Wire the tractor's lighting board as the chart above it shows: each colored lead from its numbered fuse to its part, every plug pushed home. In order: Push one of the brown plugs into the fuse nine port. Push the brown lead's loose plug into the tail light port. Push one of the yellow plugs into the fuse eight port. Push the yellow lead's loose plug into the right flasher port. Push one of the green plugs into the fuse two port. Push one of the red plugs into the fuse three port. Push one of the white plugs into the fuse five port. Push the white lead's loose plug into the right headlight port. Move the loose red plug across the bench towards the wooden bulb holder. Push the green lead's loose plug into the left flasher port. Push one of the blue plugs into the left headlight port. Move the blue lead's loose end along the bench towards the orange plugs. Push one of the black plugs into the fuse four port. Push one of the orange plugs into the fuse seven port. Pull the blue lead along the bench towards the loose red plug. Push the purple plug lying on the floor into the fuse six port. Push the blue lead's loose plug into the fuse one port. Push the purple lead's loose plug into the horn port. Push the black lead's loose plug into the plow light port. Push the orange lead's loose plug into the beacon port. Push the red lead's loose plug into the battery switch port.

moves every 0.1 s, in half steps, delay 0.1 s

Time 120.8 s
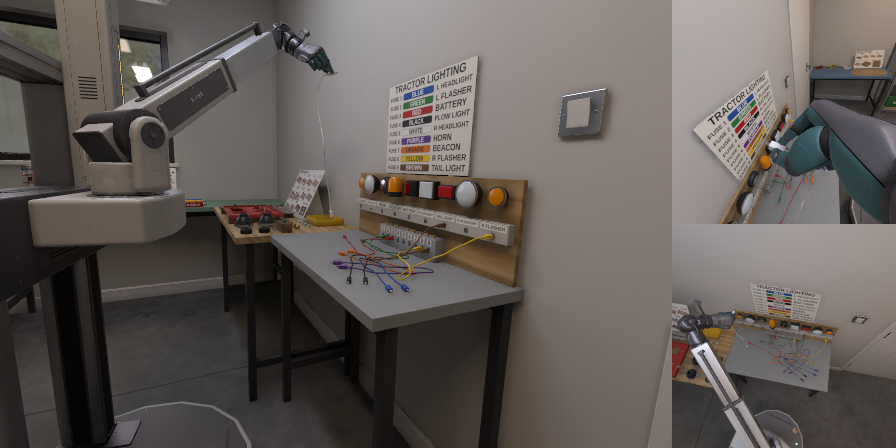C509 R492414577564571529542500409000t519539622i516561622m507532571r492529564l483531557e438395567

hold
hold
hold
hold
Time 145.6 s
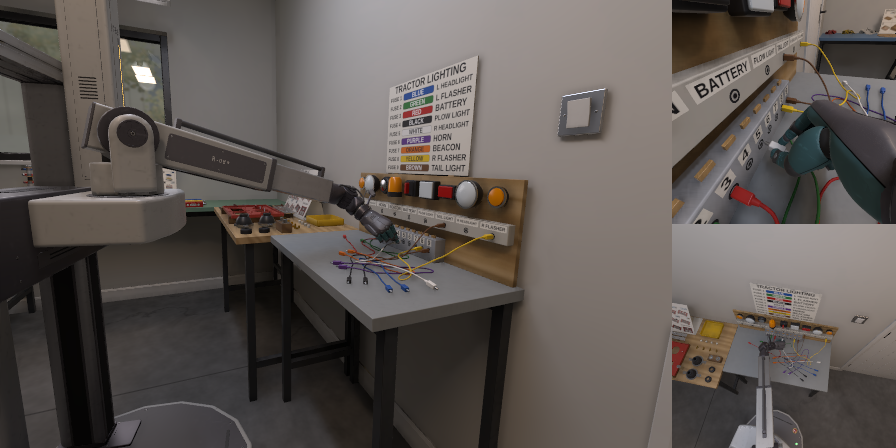C509 R552562540558577526542499409000t518539622i516562622m507533572r492529565l483531557e491520535

R506504509t501512495i502488497r500500498
R508502506t501513494i502486496
R510500502m500500499
R509500501i502487497
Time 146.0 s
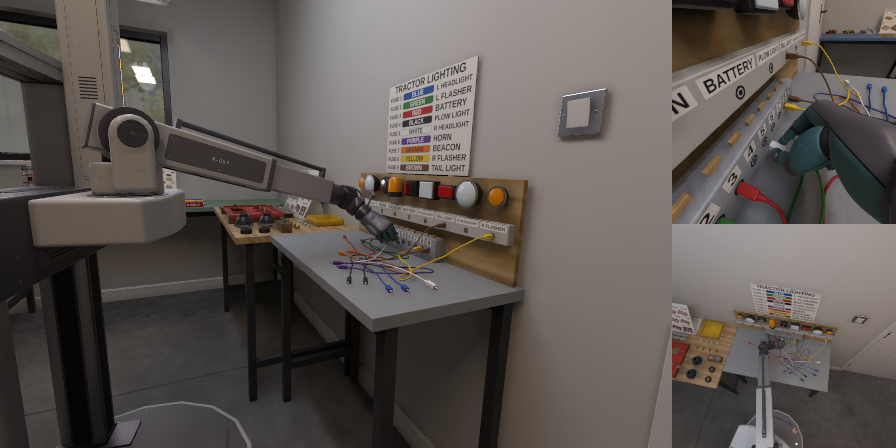C509 R553563541558577526542499409000t518540622i516562622m507533571r492529564l483531557e492521536

Rt501515494i502485496
R504500501t503519491i504479493
Rt503521490i504476492
Rt504523489i505474491
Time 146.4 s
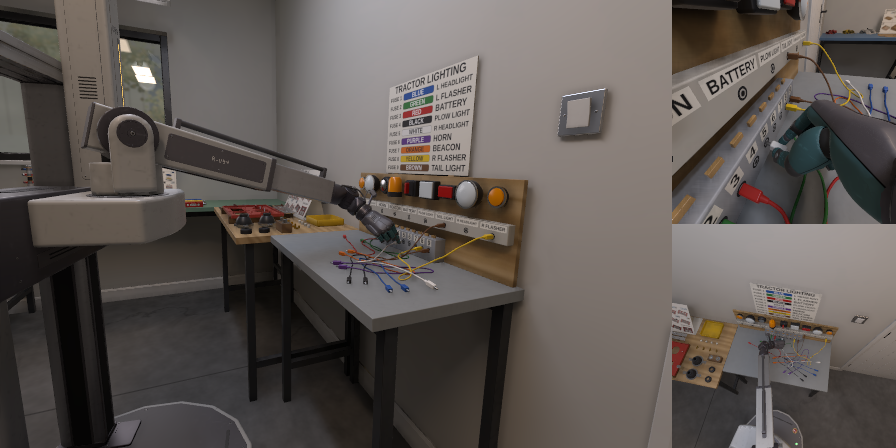C509 R553563541558577526542499409000t517541621i517562622m507533570r492529564l483531557e492521536

Rt504526486i504470488
Rt505528484i506469487
R507500497t504526485i505471489
R509500497t504525487i505473490
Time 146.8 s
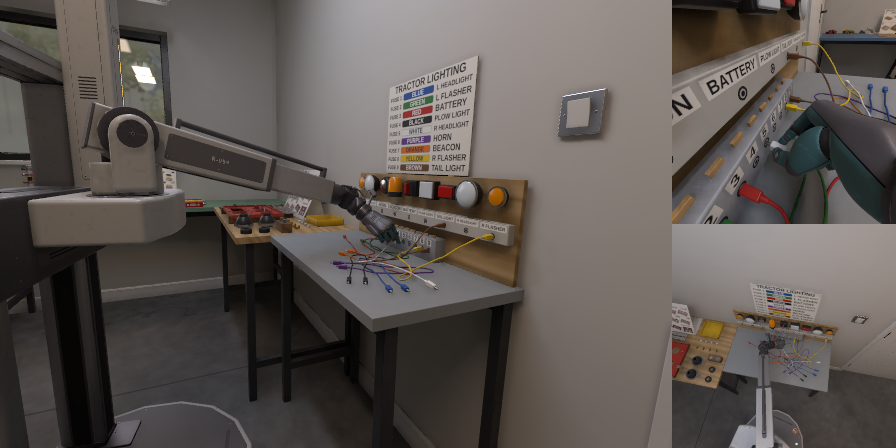C509 R553563542558577526542499409000t518541621i516561622m507533570r492529564l483531557e492521536

R511498495t504524487i505474490
Rt505523488i504475491
R510500500t506522489i504476492
R511502505t507523488i505474491
